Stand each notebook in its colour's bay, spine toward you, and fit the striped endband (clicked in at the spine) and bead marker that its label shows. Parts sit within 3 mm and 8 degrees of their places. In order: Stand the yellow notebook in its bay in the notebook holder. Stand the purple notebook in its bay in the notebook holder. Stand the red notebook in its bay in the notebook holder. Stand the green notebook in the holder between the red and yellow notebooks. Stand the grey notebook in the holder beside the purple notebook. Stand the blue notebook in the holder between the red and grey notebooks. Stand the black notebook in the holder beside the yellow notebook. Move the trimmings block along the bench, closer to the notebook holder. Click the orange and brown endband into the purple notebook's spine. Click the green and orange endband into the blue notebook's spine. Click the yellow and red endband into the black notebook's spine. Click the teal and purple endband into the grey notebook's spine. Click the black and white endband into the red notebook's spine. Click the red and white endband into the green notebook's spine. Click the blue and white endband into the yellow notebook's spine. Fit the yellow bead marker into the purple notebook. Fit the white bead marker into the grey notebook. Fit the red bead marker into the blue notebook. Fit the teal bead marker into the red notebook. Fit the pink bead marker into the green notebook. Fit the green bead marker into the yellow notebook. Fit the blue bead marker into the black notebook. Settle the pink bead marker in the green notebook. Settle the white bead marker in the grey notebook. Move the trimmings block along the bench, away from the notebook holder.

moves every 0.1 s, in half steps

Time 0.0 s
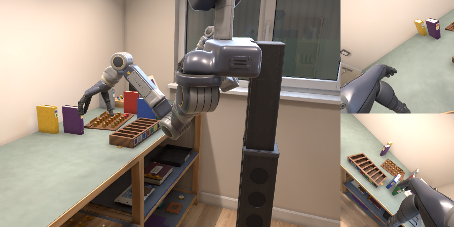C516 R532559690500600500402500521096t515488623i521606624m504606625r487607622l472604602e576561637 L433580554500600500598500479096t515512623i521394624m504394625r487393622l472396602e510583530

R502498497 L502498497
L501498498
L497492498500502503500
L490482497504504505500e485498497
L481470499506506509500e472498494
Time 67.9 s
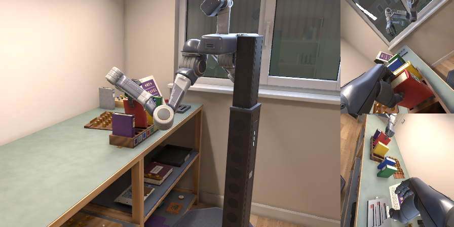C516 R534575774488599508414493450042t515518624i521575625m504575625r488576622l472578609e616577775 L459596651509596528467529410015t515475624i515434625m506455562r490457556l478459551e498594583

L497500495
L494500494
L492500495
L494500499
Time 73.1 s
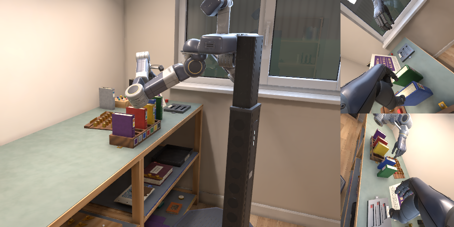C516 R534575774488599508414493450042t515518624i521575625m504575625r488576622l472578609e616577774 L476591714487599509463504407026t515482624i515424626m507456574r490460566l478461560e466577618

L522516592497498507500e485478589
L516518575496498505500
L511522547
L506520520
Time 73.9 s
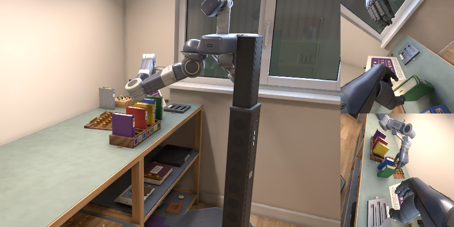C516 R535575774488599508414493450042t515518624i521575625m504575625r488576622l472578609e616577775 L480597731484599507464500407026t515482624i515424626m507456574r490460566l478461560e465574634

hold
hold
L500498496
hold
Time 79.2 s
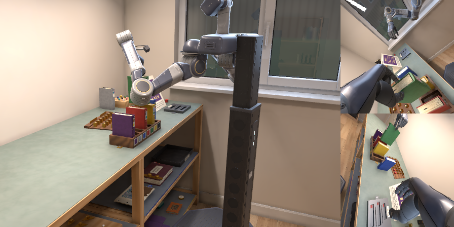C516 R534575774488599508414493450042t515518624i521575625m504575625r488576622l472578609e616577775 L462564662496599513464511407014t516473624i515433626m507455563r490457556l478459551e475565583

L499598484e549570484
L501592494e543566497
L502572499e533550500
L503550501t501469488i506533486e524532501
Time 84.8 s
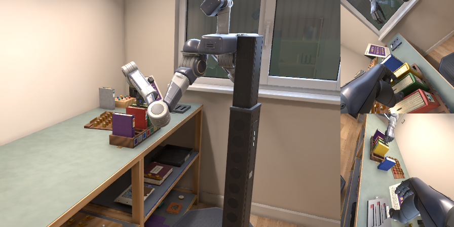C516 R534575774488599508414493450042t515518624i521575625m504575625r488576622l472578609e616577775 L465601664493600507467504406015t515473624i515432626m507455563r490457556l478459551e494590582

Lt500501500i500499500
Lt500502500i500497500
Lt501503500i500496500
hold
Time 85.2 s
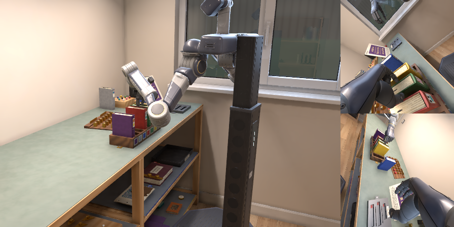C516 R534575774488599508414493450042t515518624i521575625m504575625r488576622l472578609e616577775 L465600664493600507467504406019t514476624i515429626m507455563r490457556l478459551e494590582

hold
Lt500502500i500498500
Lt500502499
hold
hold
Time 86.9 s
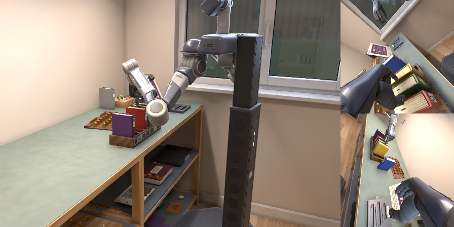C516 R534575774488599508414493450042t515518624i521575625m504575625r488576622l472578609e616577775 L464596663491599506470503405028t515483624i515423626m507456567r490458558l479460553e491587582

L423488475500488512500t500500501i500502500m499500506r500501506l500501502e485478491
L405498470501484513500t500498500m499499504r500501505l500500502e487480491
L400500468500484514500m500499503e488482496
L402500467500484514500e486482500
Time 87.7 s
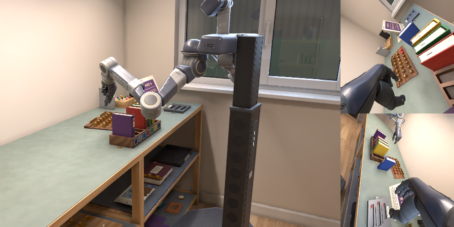C516 R534575774488599508414493450042t515518624i521575625m504575625r488576622l472578609e616577775 L422595650471596501492498400026t515482624i515424626m506456574r490460566l479461558e484579582

L403500469501484516500e479480508
L403500469500484514500l500500501e476478510
L403500469500484514500e474478514
L404500471500484514500
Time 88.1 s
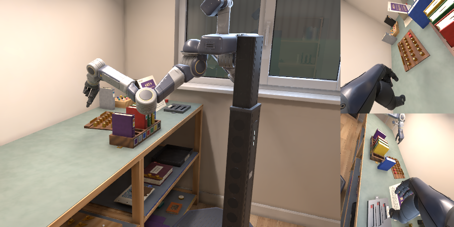C516 R534575774488599508414493450042t515518624i521575625m504575625r488576622l472578609e616577775 L400595643461592497504498400026t515482624i515424626m506456574r490460566l478461560e479575584

L402498472499484517500
L402500472499484517500
L404500471500484514500
L406500471500484514500
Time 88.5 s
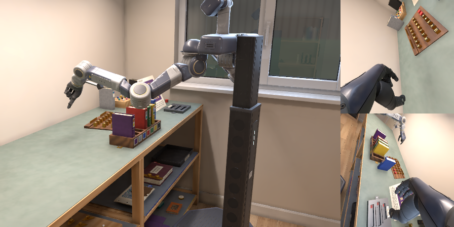C516 R534575774488599508414493450042t515518624i521575625m504575625r488576622l472578609e616577775 L377595637453588491517499401026t515482624i515424626m506456574r490460566l478461560e472570590

L411498475500486514500
L429498481500488512500
L451498486501492509500
L476498492499496506500
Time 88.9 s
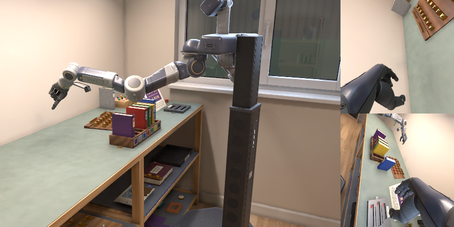C516 R534575774488599508414493450042t515518624i521575625m504575625r488576622l472578609e616577775 L361595632447584486525500403026t515482624i515424626m506456574r490460566l478461560e466564598

hold
hold
hold
hold
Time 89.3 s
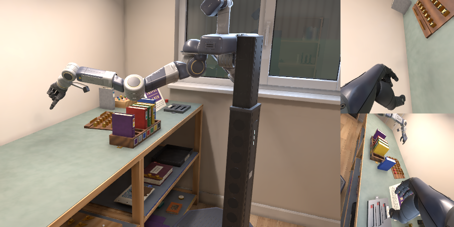C516 R534575774488599508414493450042t515518624i521575625m504575625r488576622l472578609e616577775 L360595631446583485526500403026t515482624i515424626m506456574r490460566l478461560e466564599

hold
B500500497
B501499489
B501497476
B502496464
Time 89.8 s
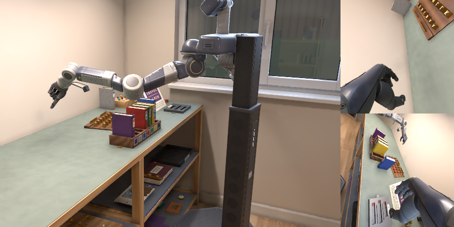C516 R538574775488599508412494453042t515518624i521575625m504575625r488576622l472578609e620577774 L359595639446583488522500403026t515482624i515425626m506456574r490460566l478461560e464564603

B503495453
B503495443
B503494435
B504493430
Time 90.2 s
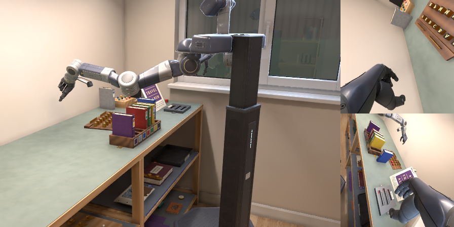C516 R558575783490599510405494468042t515518624i521575625m504575625r488576622l472578609e639577767 L359595679445583497506500400026t515482624i515425626m506456574r490460566l478461560e456564626

B504492426
B504492424
B504492425
B504493427
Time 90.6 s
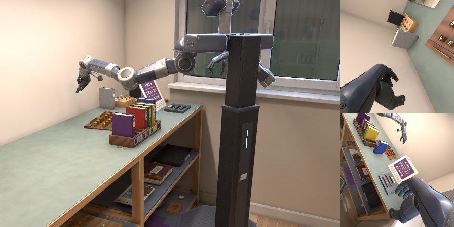C516 R588575788492599512401493491042t515518624i521575625m504575625r488576622l472578609e662577754 L370595732445583509483500401026t515482624i515425626m506456574r490460566l478461560e452564658

B503493432
B503494438
B503495447
B502496456
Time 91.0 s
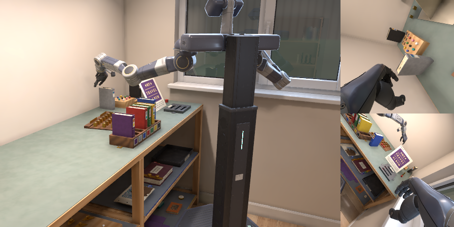C516 R613575786495599513401493510042t515518624i521575625m504575625r488576622l472578609e679577739 L388595773448583520464500407026t515482624i515425626m506456574r490460566l478461560e454564685

B502497467
B501498480
B501499492
hold
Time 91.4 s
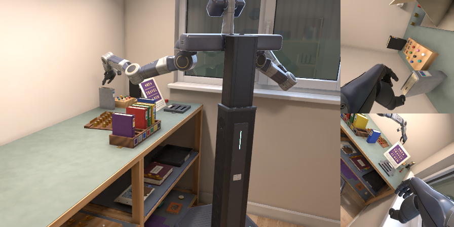C516 R621575785495599513402493517042t515518624i521575625m504575625r488576622l472578609e684577733 L396595787449583523458500409026t515482624i515425626m506456574r490460566l478461560e456564694

hold
hold
hold
hold
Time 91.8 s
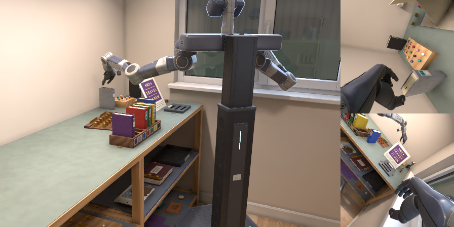C516 R621575785496599513402493516042t515518624i521575625m504575625r488576622l472578609e684577733 L396595787449583523458500409026t515482624i515425626m506456574r490460566l478461560e456564694

L505514497
L507530498
L505532497
L503528499
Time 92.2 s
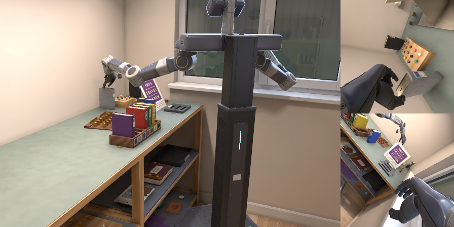C516 R621575785496599513402493516042t515518624i521575625m504575625r488576622l472578609e684577733 L397601787449583523458500409026t515482624i515425626m506456574r490460566l478461560e457567694

L503526499
L503522499
L503512497
hold
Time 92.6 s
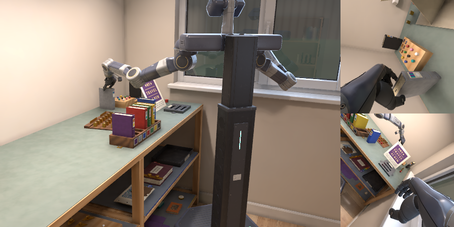C516 R621575785496599513402493516042t515518624i521575625m504575625r488576622l472578609e684577733 L397605787449583523458500409026t515482624i515425626m506456574r490460566l478461560e458569694

hold
L501498498t500496500i500505500
Lt500489500i500513500
Lt500489500i500513500
Lt500489500i500507499
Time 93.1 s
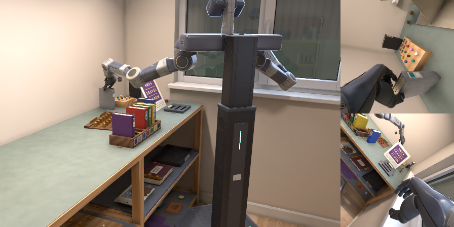C516 R621575785496599513402493516042t515518624i521575625m504575625r488576622l472578609e684577733 L397605787449583523458500409016t515475625i515432626m506457574r490460566l478461560e458569694

Lt500496499i501508498
Lt502484495i504520493m500500497r500500498l501500498
Lt503473490i505531488r500500497
Lt503469488i505532486m500500497l501500497
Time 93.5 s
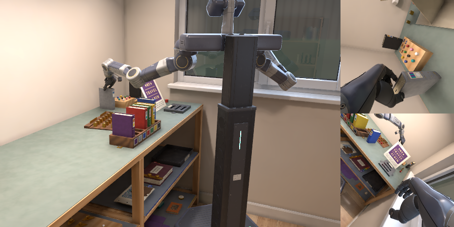C516 R621575785496599513402493516042t515518624i521575625m504575625r488576622l472578609e684577733 L397605787449583523458500409014t516475624i519433626m506456572r490460564l479461558e458569694

Lt502468488i502532486m500500497r500500497
Li497532486m500500497r500500497l501500497
Lt503468488m500500497
Lt505468488m500500497r500500497l500500498
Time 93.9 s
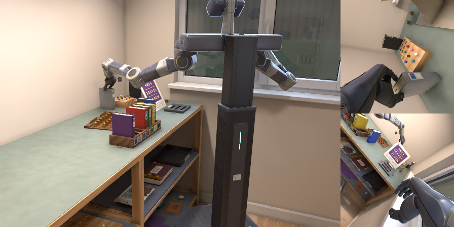C516 R621575785496599514402493516042t515518624i521575625m504575625r488576622l472578609e684577733 L397605787450583523458500409014t514474624i517434625m506456568r490460561l479461555e458569694

Lm500500497l500500498
L501494498
L501472498500502500500m500500497r500499498l500499498
L503444499500504500500
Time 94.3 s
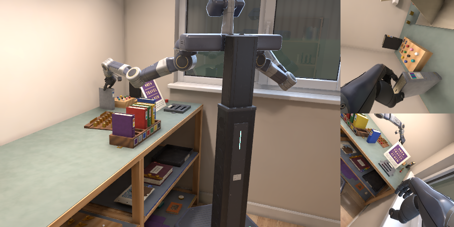C516 R621575785496599513402493516042t515518624i521575625m504575625r488576622l472578609e684577733 L397604787450583523458500409014t515474624i517434626m506456565r490460559l479460553e458568694

L503412499499508502500
L504392495499510502500t505468487m500499499r500499498l500499499
L505382497500510500500e487430513
L505384497500508500500
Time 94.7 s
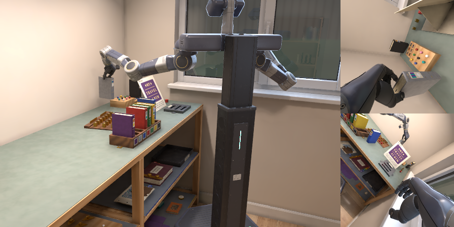C516 R621575785496599514402493516042t515518624i521575625m504575625r488576622l472578609e684577733 L397583787451583526452499412014t516474624i517434626m506456563r490459557l478459552e455557696

L508386496497510501500t504469488r499498499l500499499
L515388494497512501500
L532392492498514499500
L552402488498518499500
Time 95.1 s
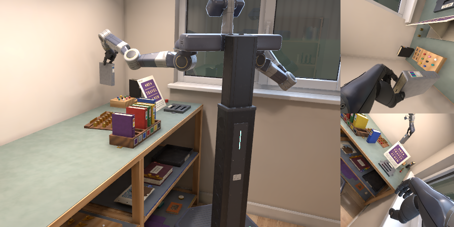C516 R621575785496599513402494516042t515518624i521575625m504575625r488576622l472578609e684577733 L400559786453583529444498417014t518474624i517434626m506455563r490457556l478458551e454543699

L575422483497520501500e494478481
L592442478497520501500e489498471
L601466474496522501500e489516469
Re499500502 L606484474496522499500e492526474
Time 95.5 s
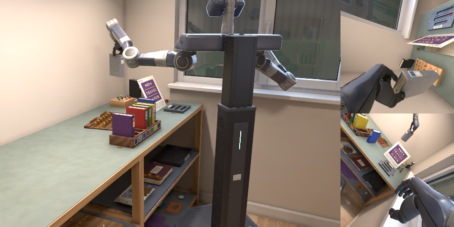C516 R621575785496599513402493516042t515518624i521575625m504575625r488576622l472578609e684577733 L419546783457583535432495427014t518474624i517434626m506455563r490457556l478458551e452542693

L609494477496522499500e497534478
L611498478498520499500e497532482
L611500478496520499500e499524489
L609498475496522499500e501520492
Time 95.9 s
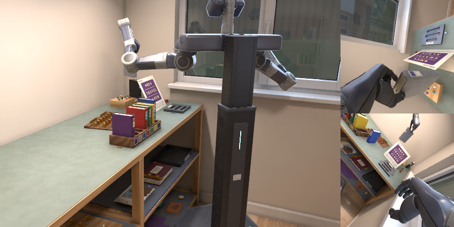C516 R621575785496599513402494516042t515518624i521575625m504575625r488576622l472578609e684577733 L442545778463584539421493439014t518474624i517434626m506455563r490457556l478458551e451548689

L609498475496522499500e501518496
L609498475498520499500e502516501
L611500478496520499500e503510509
L609498477496522499500t501469488i504532486e504508514
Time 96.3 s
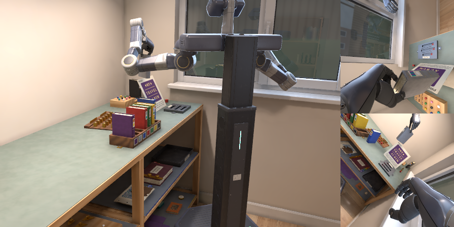C516 R621575785496599513402493516042t515518624i521575625m504575625r488576622l472578609e684577733 L466546774469585542413491452014t518474624i517434626m506455563r490457556l478458551e452551688

L609498477496522499500e504504518
L609498477496522499500e506502525
L609502477496522499500e508500528
L604510478498522499500e510506528
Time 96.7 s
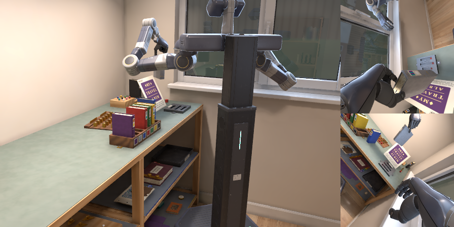C516 R621575785496599513402493516042t515518624i521575625m504575625r488576622l472578609e684577733 L490546769476586545406490468014t518474624i515434625m506455563r490457556l478458551e453551693

L589534479497524501500e510524522
L569558483496524501500e509540511
L539562490496518499500t500469488
L515550494498512499500
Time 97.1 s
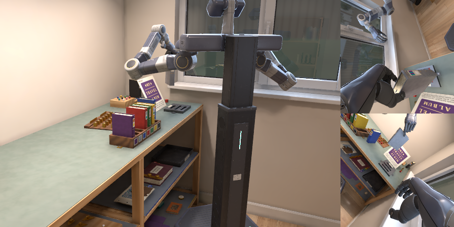C516 R621575785496599513402493516042t515518624i521575625m504575625r488576622l472578609e684577734 L506557766483587546402489483014t518474624i515434625m506455563r490457556l478458551e455558696

L501526496
L499506496500502500500
hold
hold
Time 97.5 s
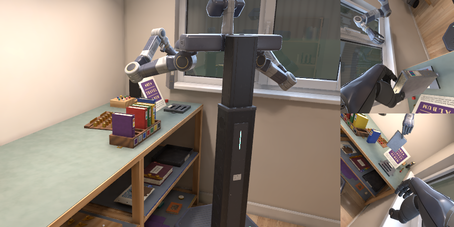C516 R621575785496599513402493516042t515518624i521575625m504575625r488576622l472578609e684577734 L506561766484587546402489486014t517474624i515434625m506455563r490457556l478458551e456562695

Lt499469488 B500500501
B499501508
B498502520
B497504535
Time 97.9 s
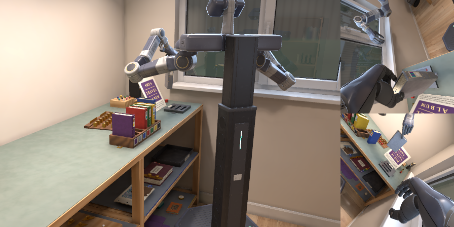C516 R618575786495599513401493514042t515518624i521575625m504575625r488576622l472578609e682577736 L503561764483587546402489484014t515474624i515434625m506455563r490457556l478458551e455562691

B496506548
B495507559
B495507566
B494507570
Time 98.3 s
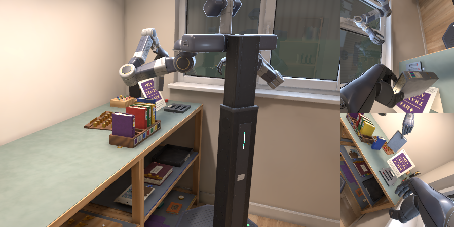C516 R595575787493599512400493497042t515518624i521575625m504575625r488576622l472578609e668577749 L486561746475587542406489467014t515474624i515434625m506455563r490457556l478458551e451562666

B494508571
B494508570
B494507565
B495506557
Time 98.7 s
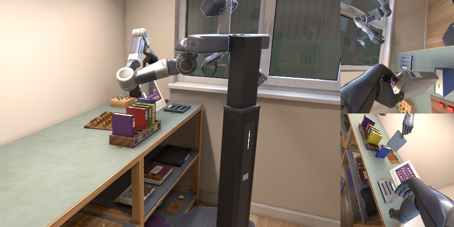C516 R568575784491599511403494476042t515518624i521575625m504575625r488576622l472578609e647577762 L470561721467587536415489448014t515474624i515434625m506455563r490457556l478458551e453562635

B496505547
B497504534
B498502519
B500501509
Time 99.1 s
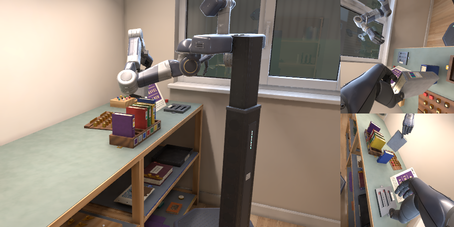C516 R554575780490599510406494465042t515518624i521575625m504575625r488576622l472578609e635577767 L464561706463587532421489439014t515474624i515434625m506455563r490457556l478458551e456562620

B500501511
B500503524
B499506539
B499508552
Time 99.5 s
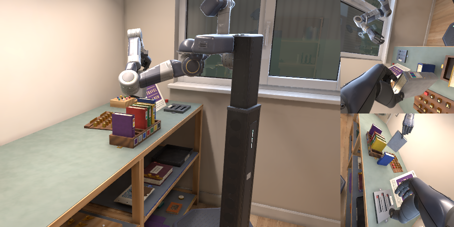C516 R546575778489599508409493459042t515518624i521575625m504575625r488576622l472578609e627577770 L461561699461587529426489434014t515474624i515434625m506455563r490457556l478458551e458562611

B499509561
B499509568
B498510572
B498510572
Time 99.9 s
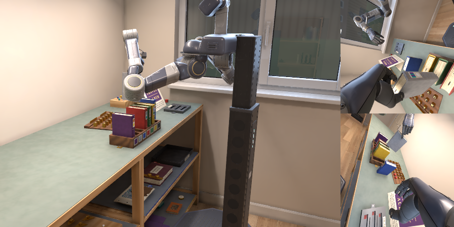C516 R520575765487599506419493441042t515518624i521575625m504575625r488576622l472578609e602577774 L453561670456587521441489420014t515474624i515434625m506455563r490457556l478458551e469562584

B499509569
B499508563
B499508554
B499506543
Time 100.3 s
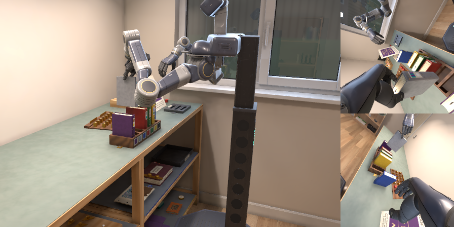C516 R499575749486599504432494427042t515518624i521575625m504575625r488576622l472578609e577577774 L452561642453587512457489410014t515474624i515434625m506455563r490457556l478458551e483562561

B500504530
B500502515
hold
hold
